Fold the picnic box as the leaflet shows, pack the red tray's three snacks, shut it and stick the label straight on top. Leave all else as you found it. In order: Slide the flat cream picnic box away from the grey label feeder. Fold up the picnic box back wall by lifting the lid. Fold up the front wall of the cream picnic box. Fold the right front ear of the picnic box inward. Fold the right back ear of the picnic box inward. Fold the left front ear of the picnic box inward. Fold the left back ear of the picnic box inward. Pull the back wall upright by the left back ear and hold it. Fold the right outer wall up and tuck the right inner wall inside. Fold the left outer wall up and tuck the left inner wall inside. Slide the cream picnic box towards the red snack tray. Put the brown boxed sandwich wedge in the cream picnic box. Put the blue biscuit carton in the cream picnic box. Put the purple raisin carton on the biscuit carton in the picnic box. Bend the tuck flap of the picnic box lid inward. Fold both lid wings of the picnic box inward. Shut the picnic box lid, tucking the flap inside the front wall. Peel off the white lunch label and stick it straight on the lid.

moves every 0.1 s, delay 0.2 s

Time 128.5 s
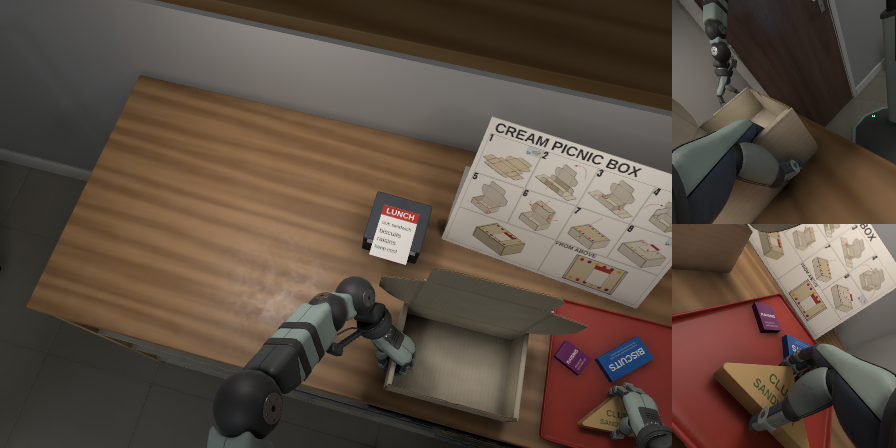C568 R637764264499600501520500598060t512497605i518571605m503569605r490566602e638667188 L532765283495595471410508543005t517469604i517451605m503452604r490450602e476684262

R496458500500497500500e496481486 Lt500501500i500499500m500499500r500499500
R492454501500495500500e494480487 L498497498
R485460503500490499500e493483492 L498497499t500501500i500499500m500498500r500498500
R479470504500485499500 L499496500t500501500i500499500m500498500r500498500
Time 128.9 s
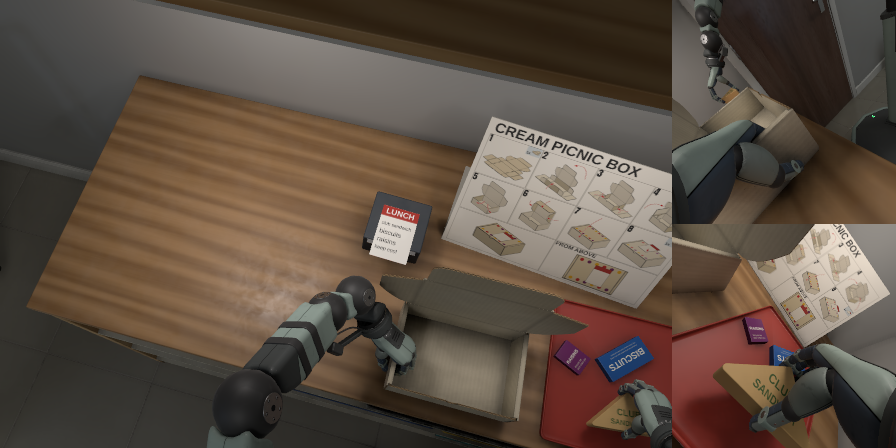C568 R636750264499600501517499599060t512497605i518571605m502569605r490566602e637661183 L532764283495595471410508543007t518470604i517450605m503451604r490449602e476683262

R477484505499484500500t499507501i499494500m501495500 L499488499t499505500i500495500m500494500r500495500
R476491506500483500500 L499478499t497509500i500491500m500491500r500492500
R474495507500483500500 L498466499t497513500i501488500m500488501r500489500
R470497507500482500500 L497457500t497511500m500490501
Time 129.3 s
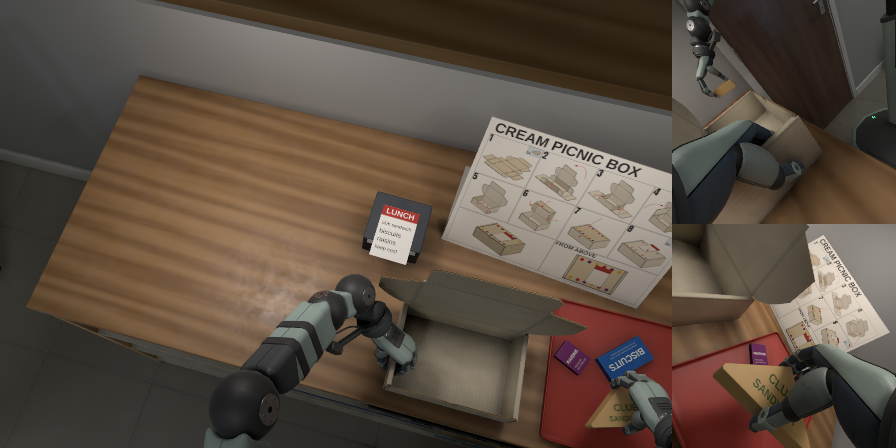C568 R628739266500600500495500600060t512497605i518571606m503568605r490566602e634655180 L532761284495595471410508543013t517473604i517447605m503447604r490446602e475681261

R464498509500483500500 L493456502500497500500t498507500
R460498512500483500500 L489463503499493501500t498503500r500498500
R456499515500484500500 L485476505497489501500
R453501516500485501500 L482488507496486502500
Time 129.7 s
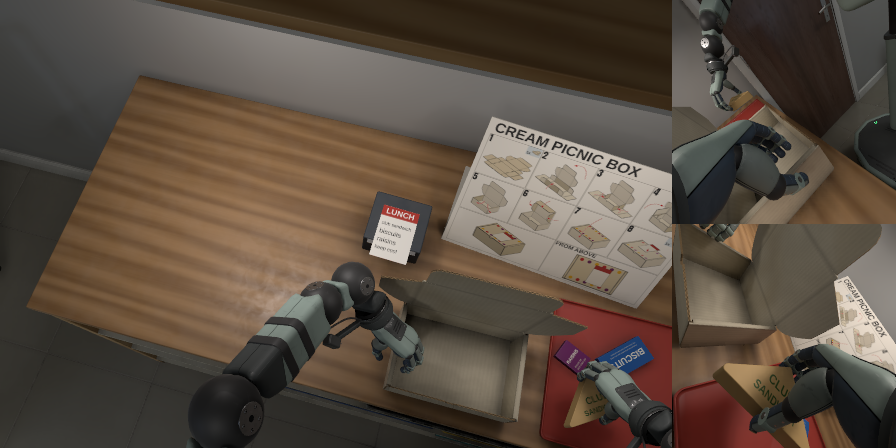C568 R614739270500600500469500595060t512497605i518571606m503568606r490566602e631654186 L531743284495595471409508540035t514484604i518436605m503436605r490436602e471671259

R452502516500486501500 L481494509496484502500
R453501516501487500500 L481497508496483502500
R454501516501487500500 L481497507497483502500
R453501516500487500500 L481496507497483503500
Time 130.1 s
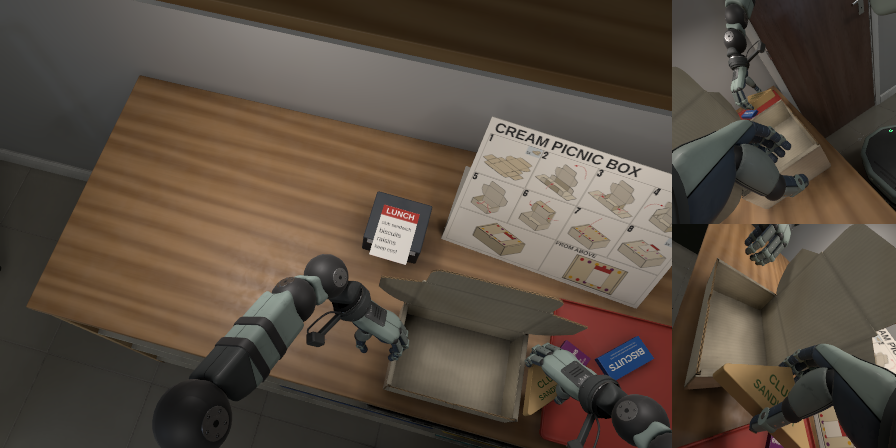C568 R591739279500600500446500584060t512497605i518571606m503568606r490566602e622653201 L522738288500593464401506516037t513485604i518436605m503436605r490436602e460666256

R453501516500487500500 L482497508496484503500
R457501514500488500500e478510526 L482497508496484502500
R473501508500492500500 L482497508497484502500
L484497506497485502500
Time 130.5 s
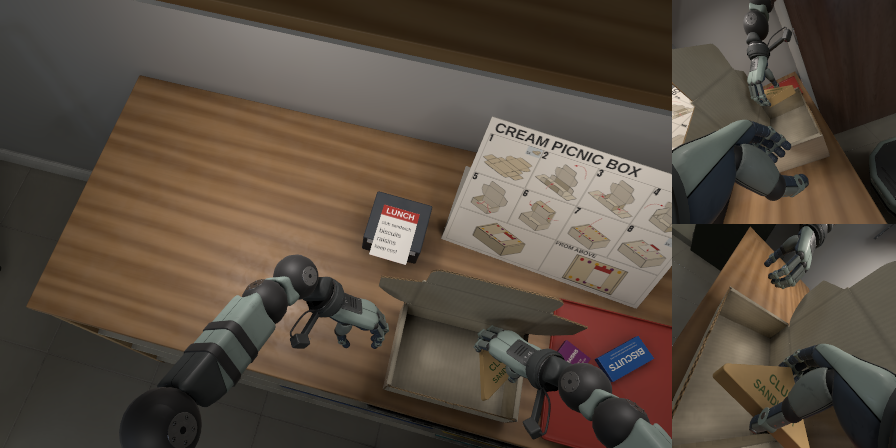C568 R573740286500600499432500574060t512497605i518571606m503568606r490566602e613654210 L516737292505592460400503493037t513485604i518436605m503436605r490436602e454665254

R501499498501500501500 L491498502498491502500
L498498499500496501500
L501499499
L500500499500500500500
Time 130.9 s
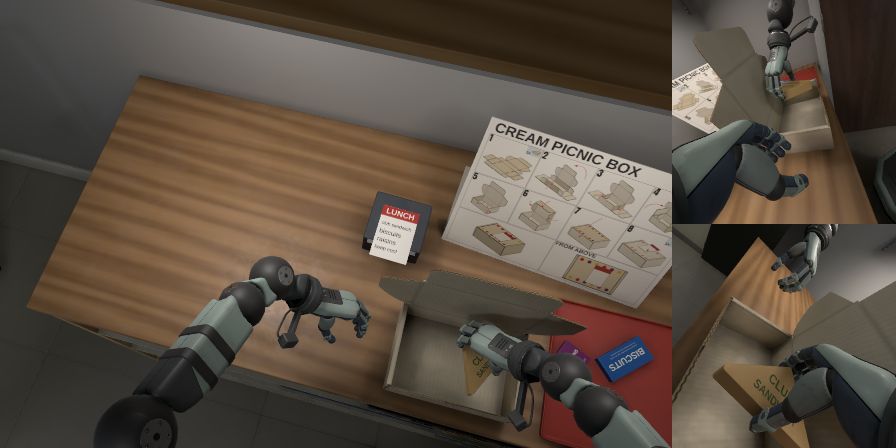C568 R568740287499600500429500570060t512497605i518571606m503568606r490566602e610656214 L510736294510590458403500476037t513485604i518436605m503436605r490436602e448664252

hold
L500499499
hold
hold
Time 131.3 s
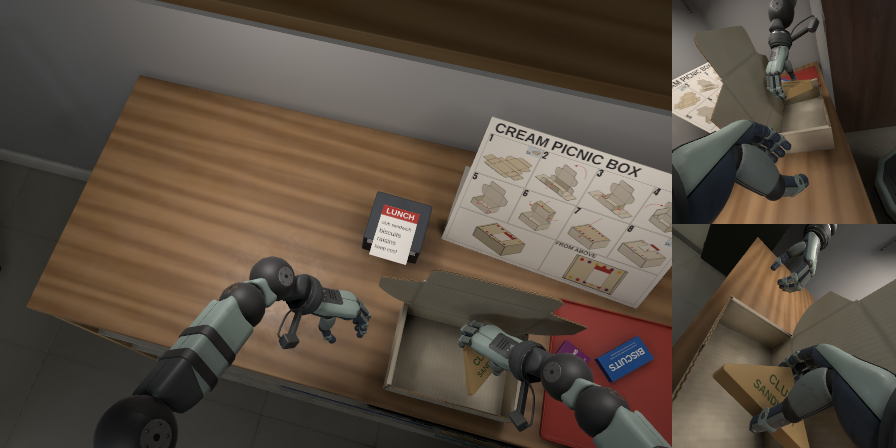C568 R569741287499600500429500570060t512497605i518571606m503568606r490566602e611656214 L510736295511590458403500475037t513485604i518436605m503436605r490436602e447663252

hold
L500499497
R501499499 L500498496
hold
hold
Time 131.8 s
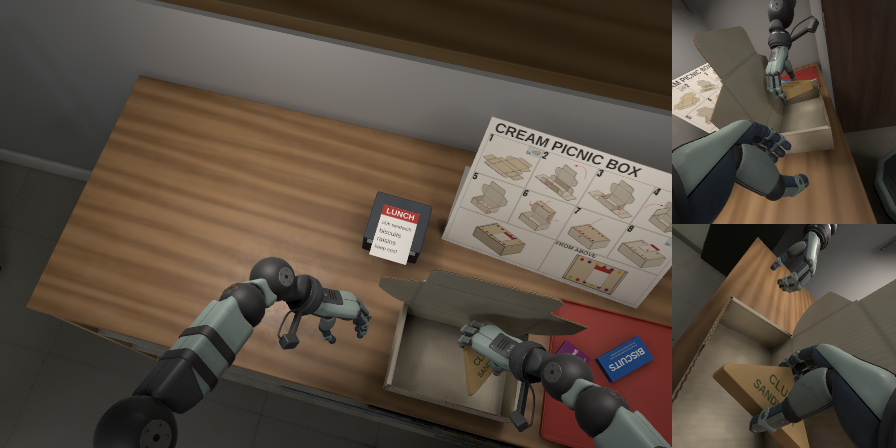C568 R569741287499600500429500570060t512497605i518571606m503568606r490566602e611656214 L510736294510590458403500475037t513485604i518436605m503436605r490436602e447663252

hold
R500511499
R499524500
R498530500
R499529500
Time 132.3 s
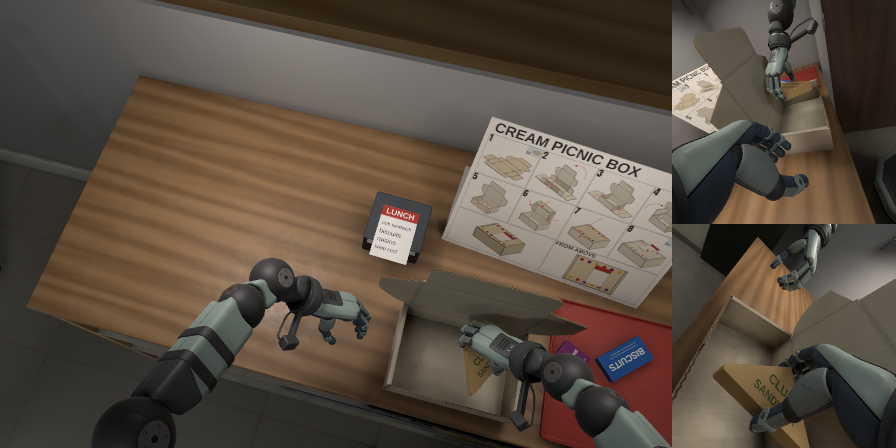C568 R569742287499600500429500571060t512497605i518571606m503568606r490566602e611657214 L510736294511590458403500475037t513485604i518436605m503436605r490436602e447663252

R500528498
R500526498
R500523498
R500517499t501505501i499496500m501497500
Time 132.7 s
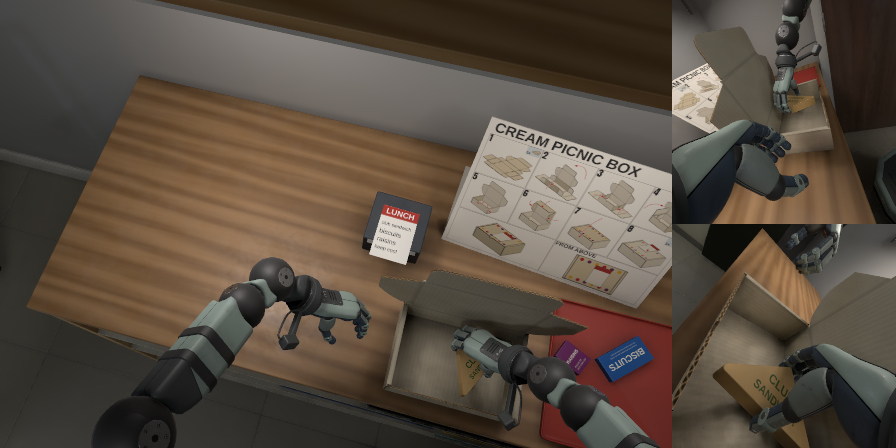C568 R568756288499600500429500570060t512497605i518571606m503568606r490566602e610665219 L510736294510590458403500475037t513485604i518436605m503436605r490436602e447663252

R500509499t500502500i500499500m500499500
Rt500499500i500501500m500501500
Rr500501500
Rt500499500i500501500m500501500r500502500
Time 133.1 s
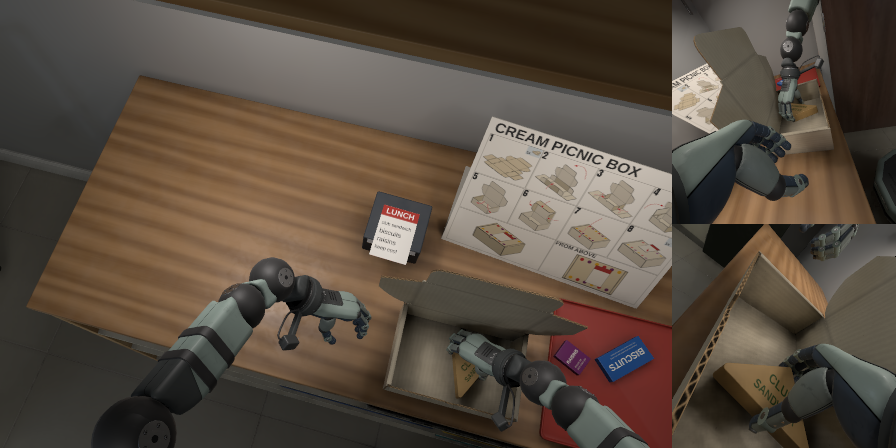C568 R568764288499600500429500570061t512496605i518571606m503568606r490566602e610670222 L510736294510590458403500475037t513485604i518436605m503436605r490436602e447663252

Ri500501500m500501500
Rt500498500i500503500m500503500r500504500
Rt500496499i499509500m501509499r500509500
Rt500495499i499514499m501517499r500514500
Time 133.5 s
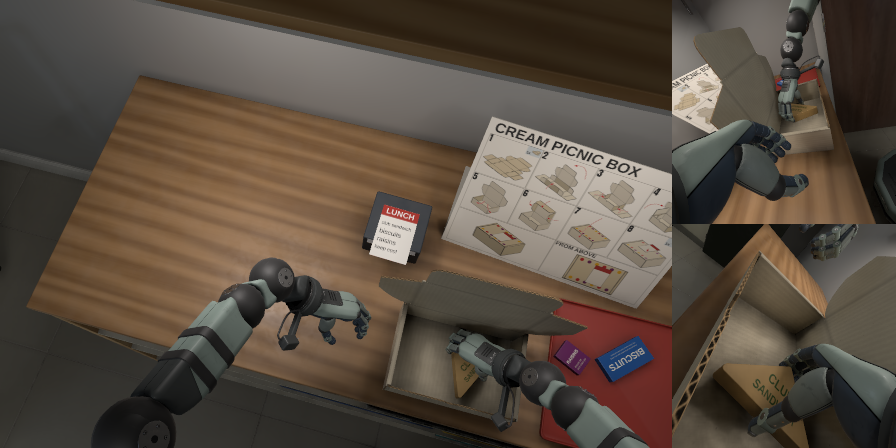C568 R568764288499600500429500570065t512494605i518573606m502570606r489567602e610670222 L510736294511590458403500475037t513485604i518436605m503436605r490436602e447663252

Ri500510499m501516499r500515500
Ri500507499m500510500r500513500
hold
Ri500501500r500504500
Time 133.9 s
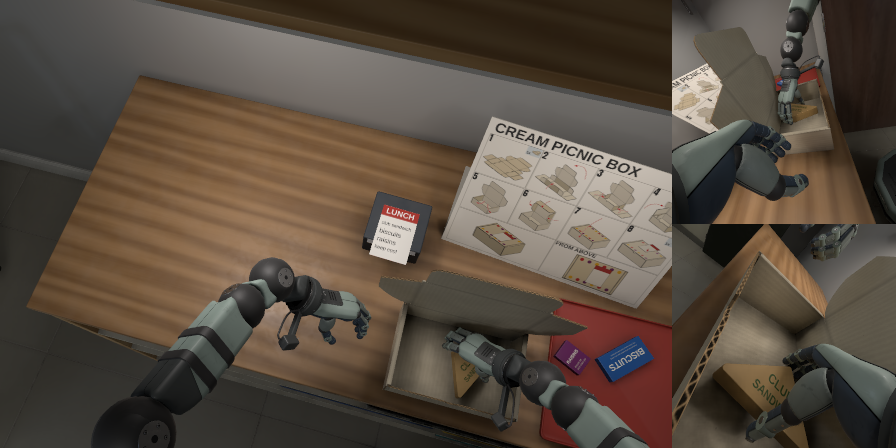C568 R568764288499600500429500570080t512490603i518586605m503587605r489582602e610670222 L510736294511590458403500475037t513485604i518436605m503436605r490436602e447663252

hold
R500496499t501500500
R500477499
R502456498t500501501m500499500
R506449496500501499500
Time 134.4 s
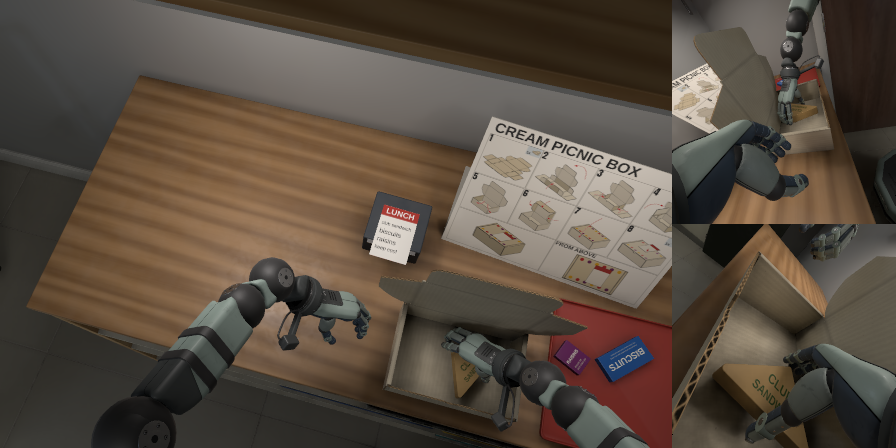C568 R568763288499600500429500570080t512489603i518588605m503589605r489588602e610670222 L510736294511590458403500475037t513485604i518436605m503436605r490436602e447663252

R513453494500502499500t500502501r500499500e508475480
R529469490501503499500m500499500
R544486485501504499500t500502501i500499501m500499500 L501500499
R550495483501505499500t500504501i500498501r500499500
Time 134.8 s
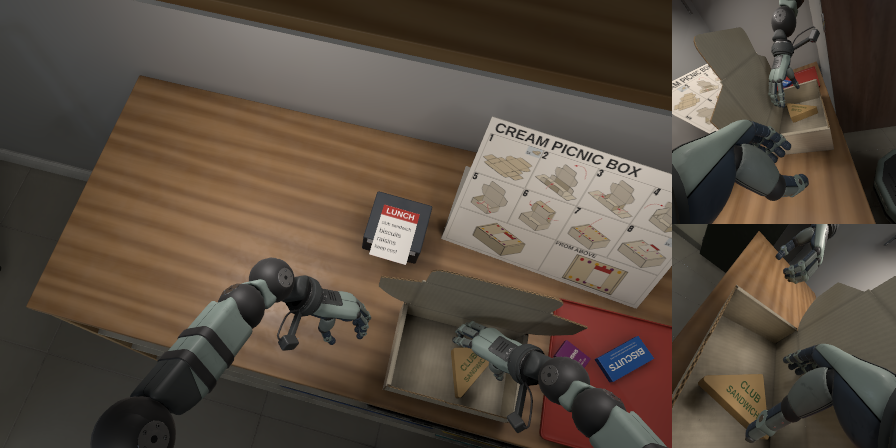C568 R571743287500600500430500572080t512490603i518588605m503588605r489588602e612657214 L510736294511590458403500475037t513485604i518436605m503436605r490436602e447663252

R551497483501506498500t500508502i500495501m500498500r500499500
R551497482501506498500t501500500i500499500m501500500
R549497483501506498500t500503501i500498501m500499500r500498500
R550498487501506498500t500497499i500504499m500499500r500499500
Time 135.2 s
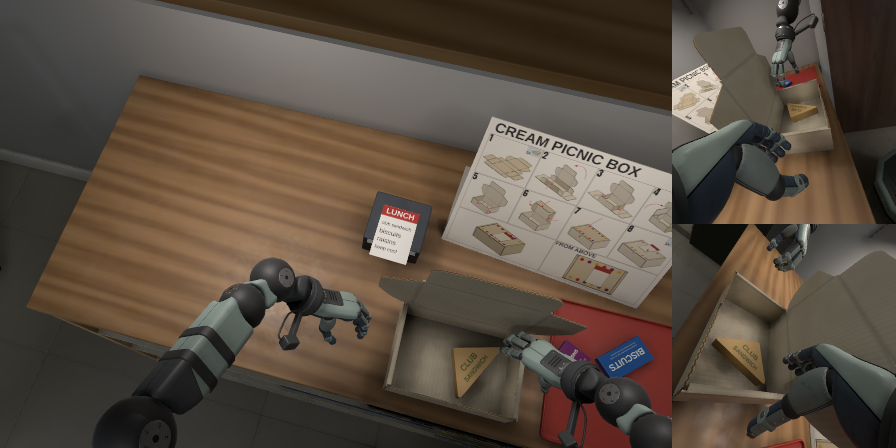C568 R592739280502600502436500577079t512494605i518585606m503587605r489587602e622654202 L510736294510590458403500475037t513485604i518436605m503436605r490436602e447663252

R552501492501507498500t500501500m500499500r500498500
R551504499501507497500t500505501i500501500m500499500
R550506507502508497500t500501500m500497500r500498500
R548508514502508497500i500501500m500499500
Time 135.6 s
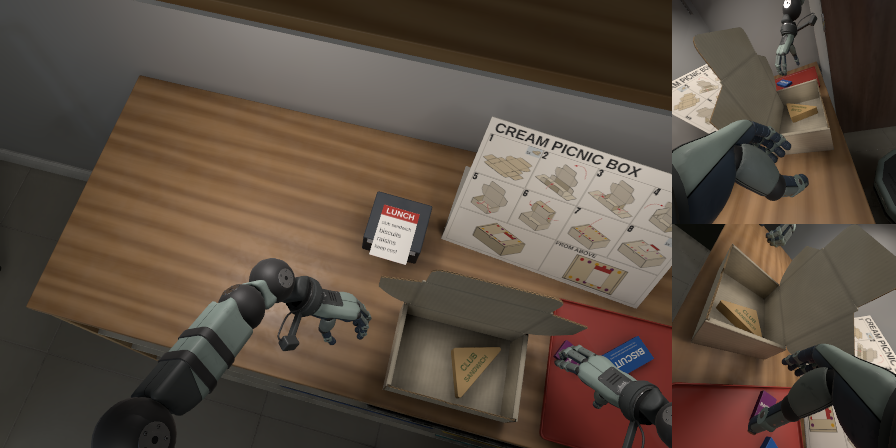C568 R614739275505600503444500583077t513495605i517585606m503586605r489585602e629655192 L510736294511590458403500475037t513485604i518436605m503436605r490436602e447663252

R546510519502508497500t500503500i500499500m500499500r500498500
R543511522501509497500t500500499i500500499m500498500r500498500
R538510521502508498500i500498500
R524506513502505498500i500501499m500498500
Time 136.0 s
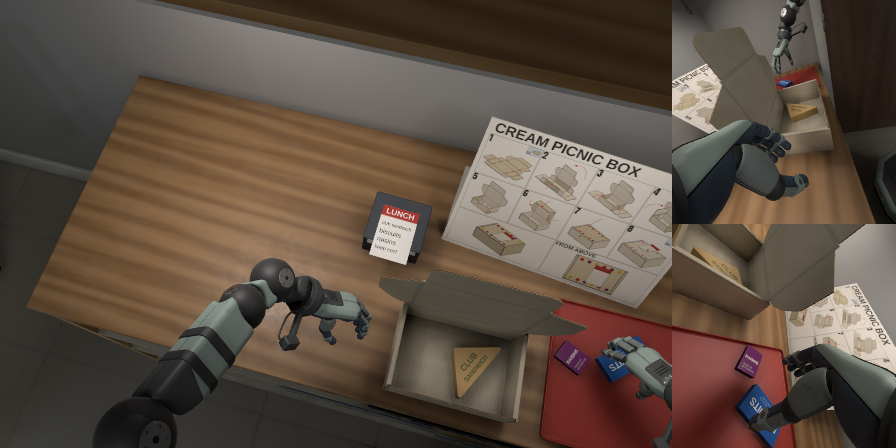C568 R639743282510599505455500590072t513498605i517583606m503584605r490583602e631664198 L510736294510590458403500475037t513485604i518436605m503436605r490436602e447663252

R508502504i500502499
Ri500503498
hold
Ri500501499
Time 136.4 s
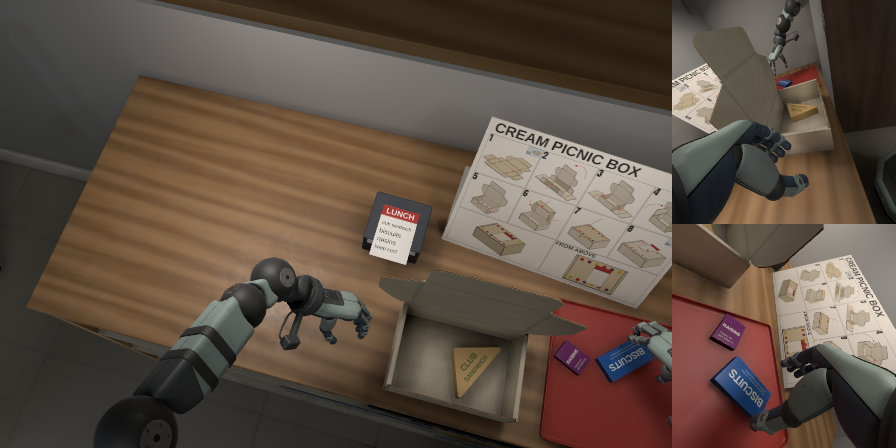C568 R648746287512599506461499592071t513497604i517579607m503582605r490582602e631668201 L510736294510590458403500475037t513485604i518436605m503436605r490436602e447663252

R500499499i501503498
R500502499i501502499
R497515500500498500500i501504498
R495529500500495500500i500503499
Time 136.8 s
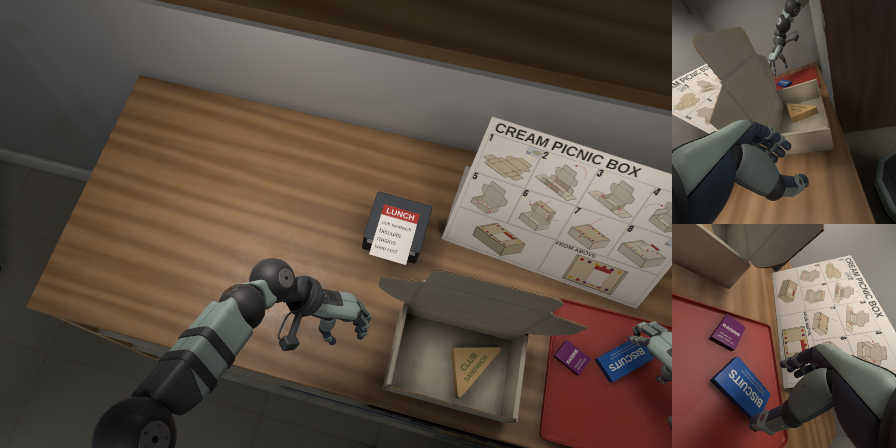C568 R648746287512599506461499592070t513497604i517578607m503582605r490582602e631668201 L510736294510590458403500475037t513485604i518436605m503436605r490436602e447663252

R495533500500495500500i500505498
R497529500i500503499
R499524499i500505498
R499518498i500503499
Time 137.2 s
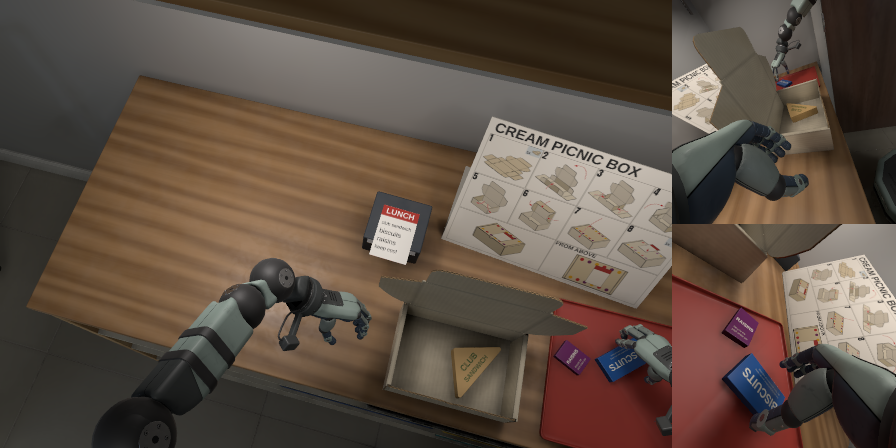C568 R646756288512599506456500590070t513497604i518578607m503582605r490582602e631675204 L510736294510590458403500475037t513485604i518436605m503436605r490436602e447663252

R499509498i500504498
Ri500503499
Ri500504498
Rt500503500i500508498m500499500r500498500
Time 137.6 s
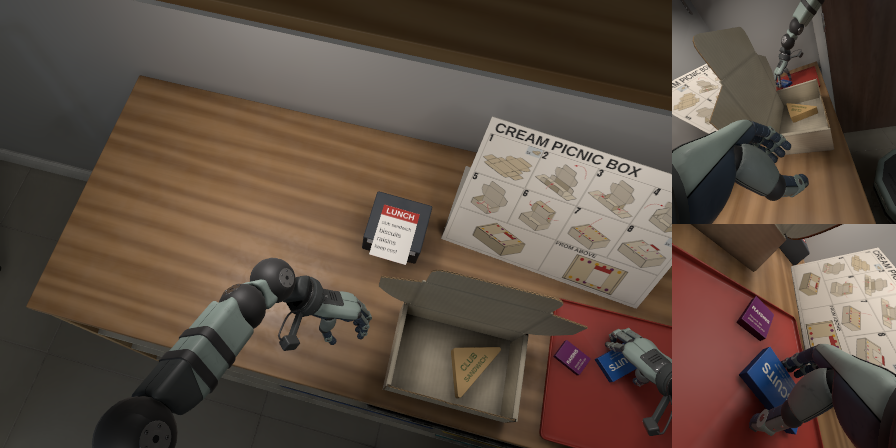C568 R646765288512599506456499590070t513497604i517578607m503582605r490582602e632680206 L510736294510590458403500475037t513485604i518436605m503436605r490436602e447663252

Rt500506500i500505498m500495500r500495500
Rt500506500i500503498
Rt500506500i500500499m500495500r500495500
Rt500506500i500502499m500495500r500495500
Rt500506500m500495500r500495500
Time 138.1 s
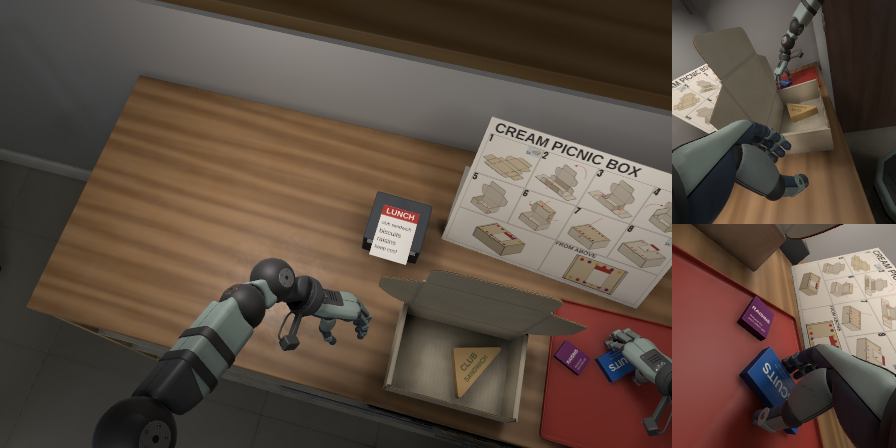C568 R646765288512599506456499590065t513502604i517581607m504578605r490578602e632680206 L510736294510590458403500475037t513485604i518436605m503436605r490436602e447663252

Rt500505500i500508498m500495500r500495500
Rt500505500m500495500r500495500
Rt499505500m500495500r500495500
Rm500495500r500495500
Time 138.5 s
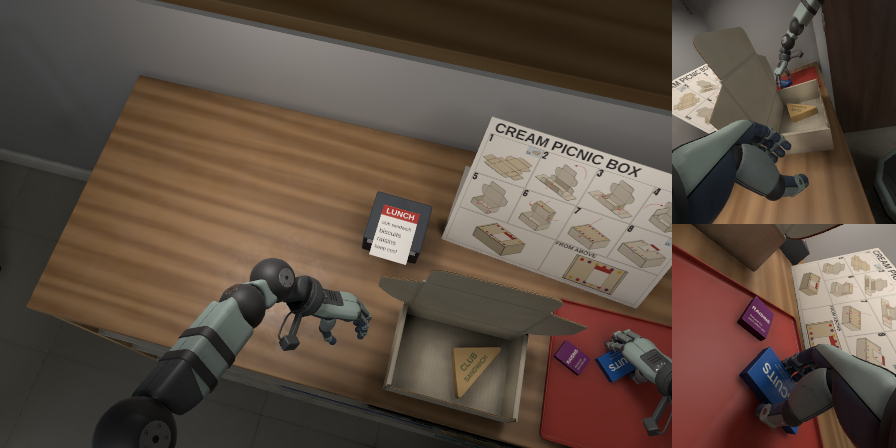C568 R646765288512599506456499590055t513508604i517580607m504573605r490572602e632680206 L510736294510590458403500475037t513485604i518436605m503436605r490436602e447663252

Rt500501500m500499500r500504500
Rt500506500i500497501
Rt500511499i500494501m500498499
Rt500511499i500494502r500501500
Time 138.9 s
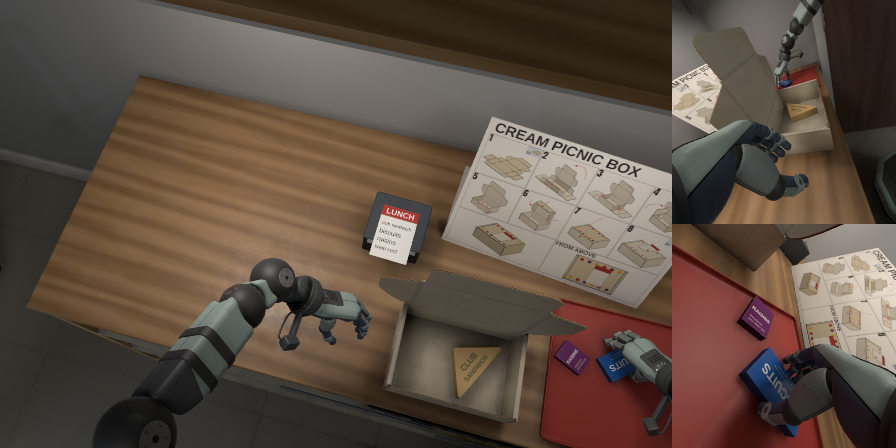C568 R646765288512599506456499590055t513510604i517587605m504569606r490569602e632680206 L510736294510590458403500475037t513485604i518436605m503436605r490436602e447663252

Ri500495501m500494499r500498500
Rt500508499m500492499r500498500
Rm500491499
Ri500499500r500498500
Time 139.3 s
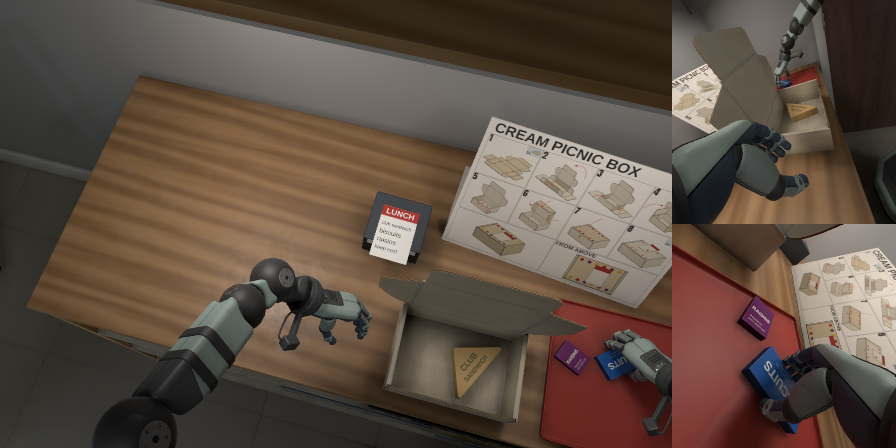C568 R646765288512599506456499590049t513515604i517581607m503572605r490573602e632680206 L510736294510590458403500475037t513485604i518436605m503436605r490436602e447663252

hold
Rt499508499
hold
R498499499
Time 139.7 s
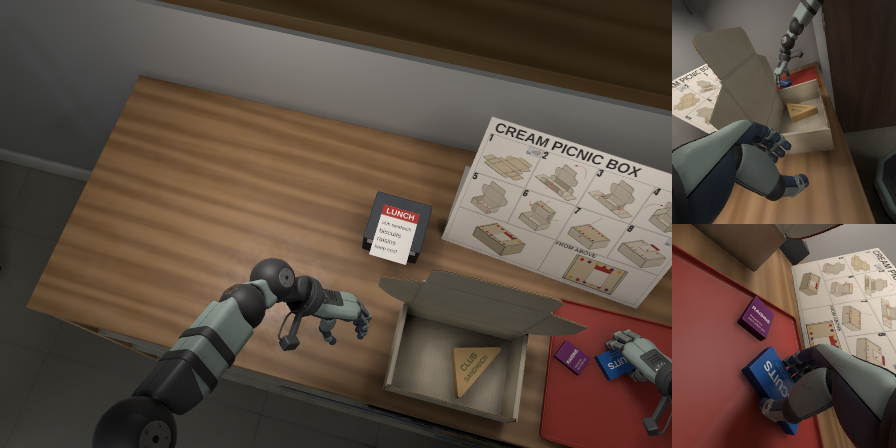C568 R646765288512599506456499590048t514514604i517578607m503571605r490571602e632680206 L510736294510590458403500475037t513485604i518436605m503436605r490436602e447663252

hold
R498498499
hold
hold
hold
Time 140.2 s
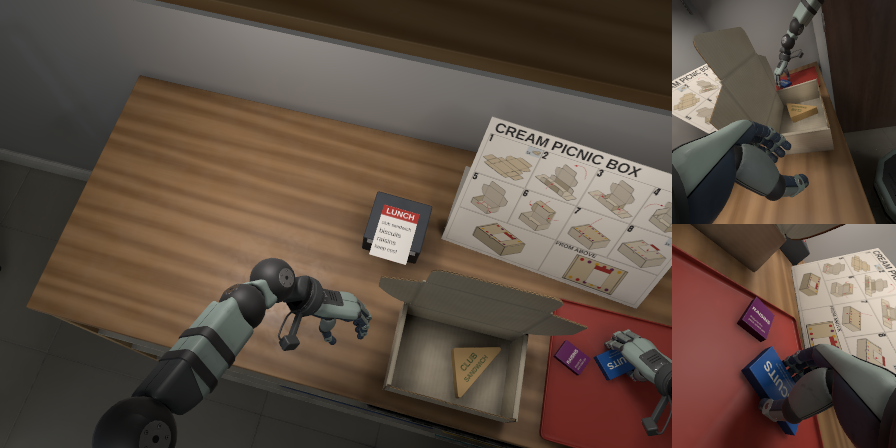C568 R646765288512599506456500590048t514514604i517578607m503571605r490571602e631680206 L510736294510590458403500475037t513485604i518436605m503436605r490436602e447663252

R500484499e501495497
R499468499
R496457497500498500500
R491453493500496500500
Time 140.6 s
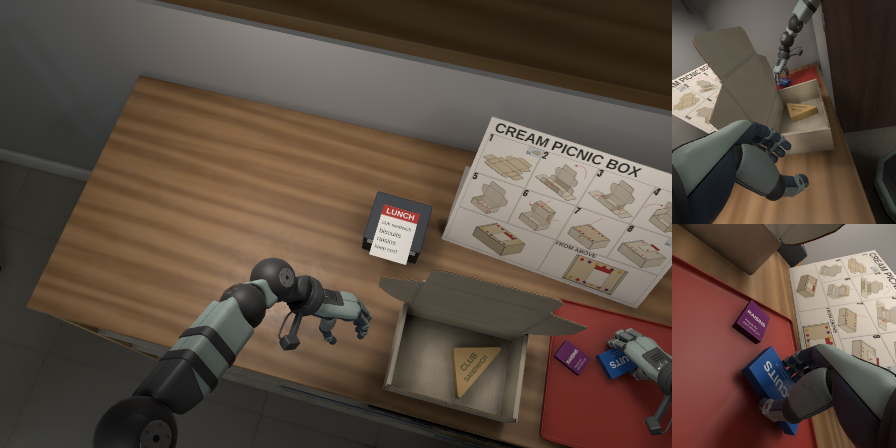C568 R646760288512599507456499590048t514514604i517578607m503571605r490571602e632679205 L510736294510590458403500475037t513485604i518436605m503436605r490436602e447663252

R480458487500492500500t498509499i500499500m501492499r500498500
R469470480500487500500
R462481477500484500500
R457490477500483500500
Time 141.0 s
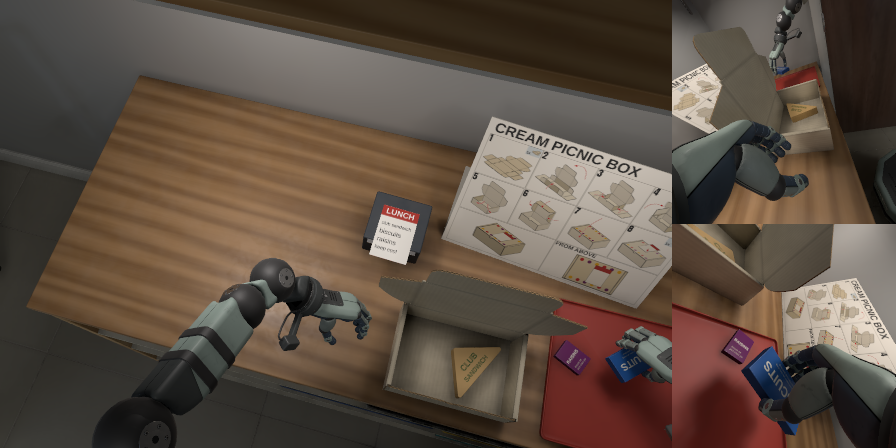C568 R640742284511599508448499585047t513514604i517578607m503571605r489571602e631666199 L510736294510590458403500475037t513485604i518436605m503436605r490436602e447663252

R454496481499483500500e497489494
R451497486499484500500
R449498493500486500500
R448499500500488500500
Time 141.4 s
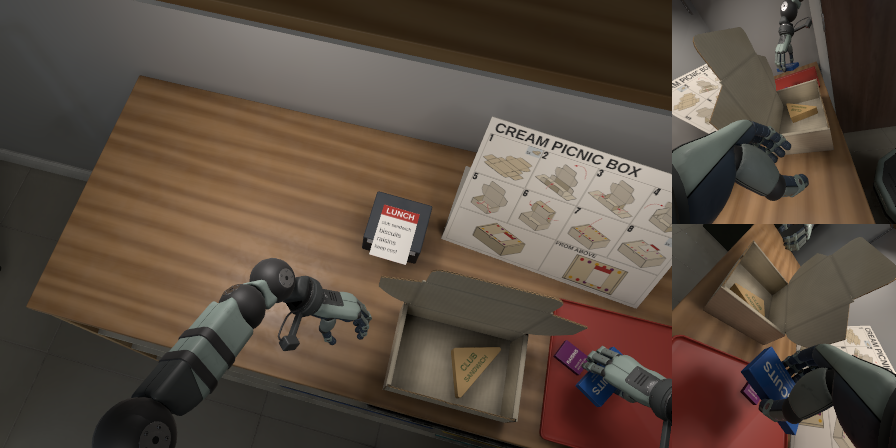C568 R621739275510599510428500569047t513514605i517577607m503571606r489571602e630657193 L510736294510590458403500475037t513485604i518436605m503436605r490436602e447663252

R448500506500489501500
R450501509500490501500
R451501511500491500500
R451501511500492500500
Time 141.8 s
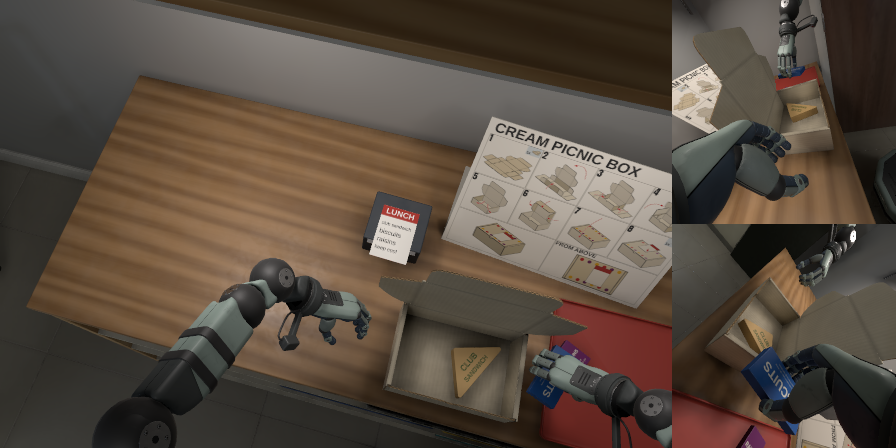C568 R595739277507599512415500553047t513514605i517577607m503571606r489571602e623653200 L510736294510590458403500475037t513485604i518436605m503436605r490436602e447663252

R450501511500492500500
R450501511500492500500
R451501511501492501500
R451501511501492501500
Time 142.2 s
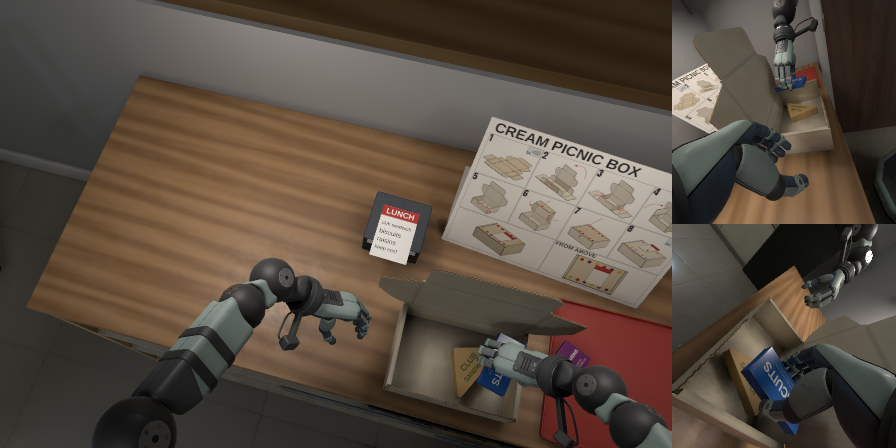C568 R573740283506599512409501542047t513514605i517577607m503571606r489571602e612654211 L510736294510590458403500475037t513485604i518436605m503436605r490436602e447663252

R453501511500492500500
R456501510500492500500e475512520
R473500505
R491499501
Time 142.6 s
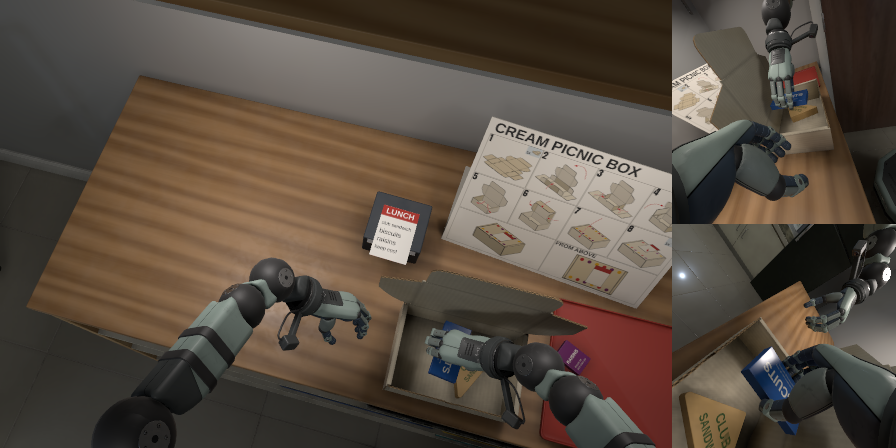C568 R554740287504599512405500532047t513514605i517577607m503571606r489571602e602656218 L510736294510590458403500475037t513485604i518436605m503436605r490436602e447663252

R500498499501499500500
hold
hold
hold
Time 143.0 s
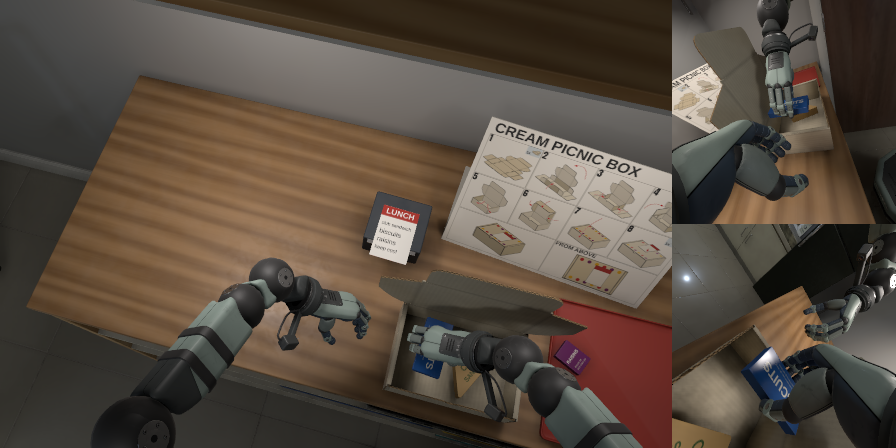C568 R549740289504599513404500529047t513514605i517577607m503571606r489571602e599657221 L510736294511590458403500475037t513485604i518436605m503436605r490436602e447663252

hold
hold
hold
R502500498
hold
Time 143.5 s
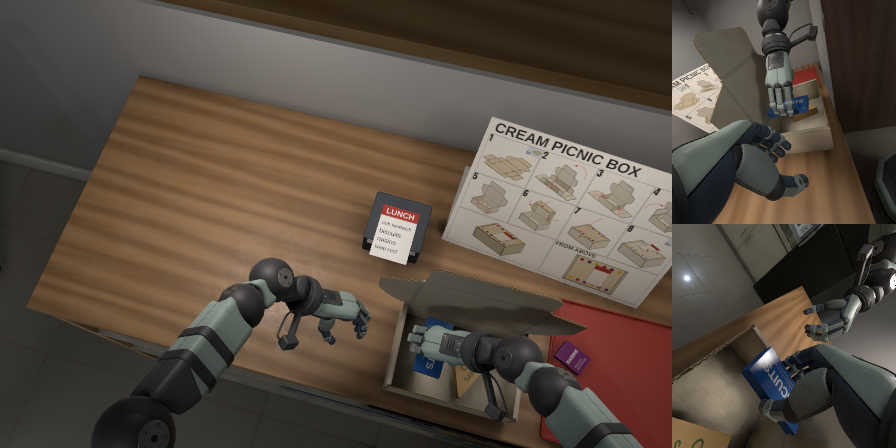C568 R549740289504599513404500529047t513514605i517577607m503571606r489571602e599657221 L510736294511590458403500475037t513485604i518436605m503436605r490436602e447663252

hold
hold
R501512498
R501525498
R500530498
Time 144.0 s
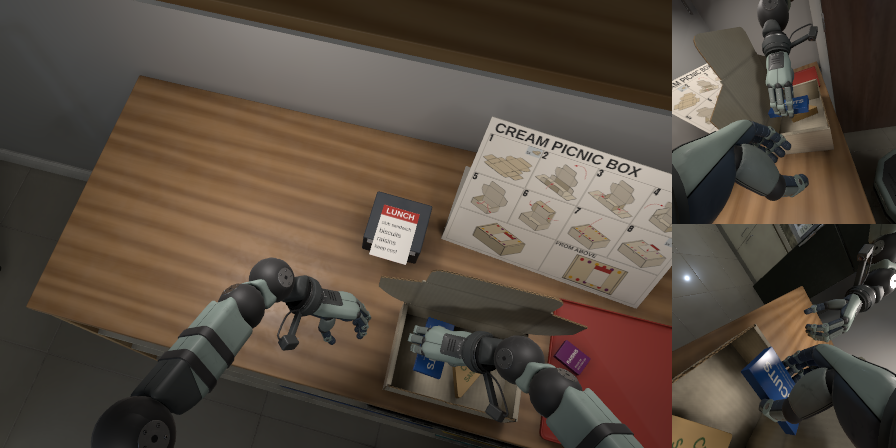C568 R550741289504599513404500529047t513514605i517577607m503571606r489571602e599658221 L510736294511590458403500475037t513485604i518436605m503436605r490436602e447663252

R500530499500501500500
R501531498
R501528498
R500524498
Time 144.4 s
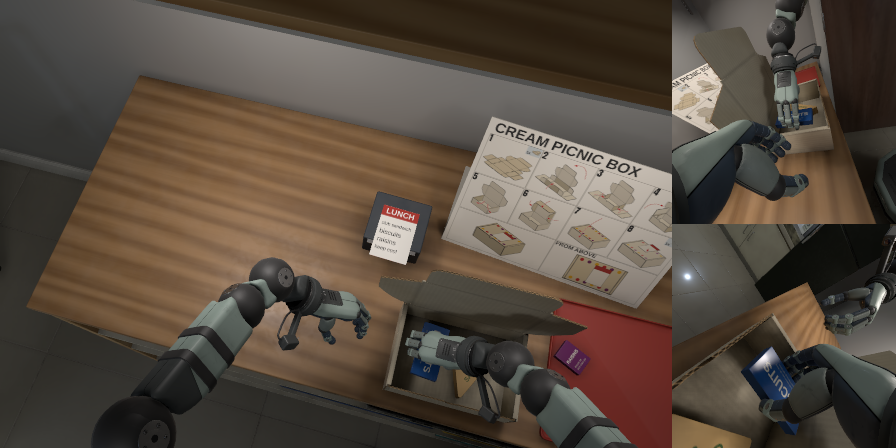C568 R550753289504599513404500529047t513514605i517577607m503571606r489571602e598665225 L510736294511590458403500475037t513485604i518436605m503436605r490436602e447663252

R500518499t499507499m501494499r500499500
R501509499t500502500m500498500
Rt500499500m500501500r500501500
R500499498i500501500
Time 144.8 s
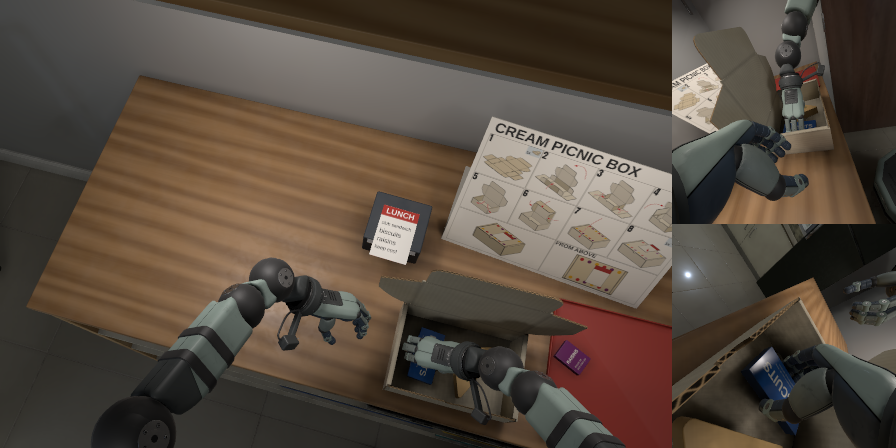C568 R550764289504599513405500530047t513514605i517577607m503571606r489571602e597672228 L510736294511590458403500475037t513485604i518436605m503436605r490436602e447663252

R500499498t500499500i500502500m500501500r500502500
Ri500502500m500501500
Rt500497500i500503500m500503500r500503500
Rt500496500i500503500m500504500r500504500
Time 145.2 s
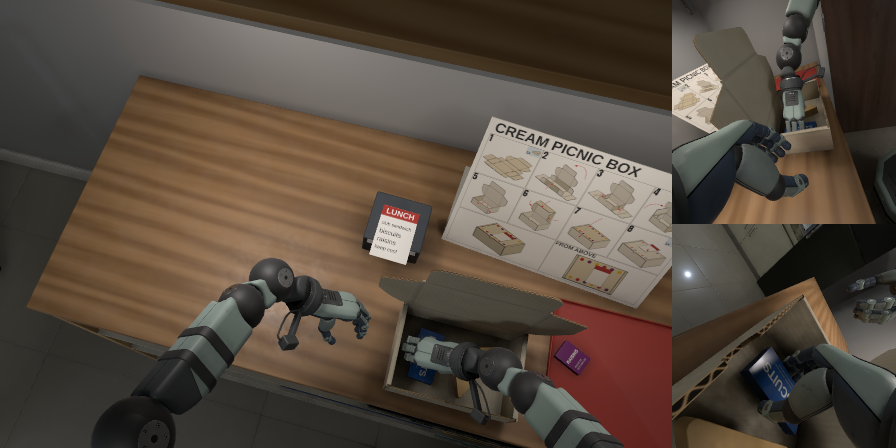C568 R550765288504599513405500530051t513512605i517579607m503573606r489572602e597672228 L510736294511590458403500475037t513485604i518436605m503436605r490436602e447663252

hold
Rt500494500i500502500r500503500
R501496499t500493500i500503499
R501478499
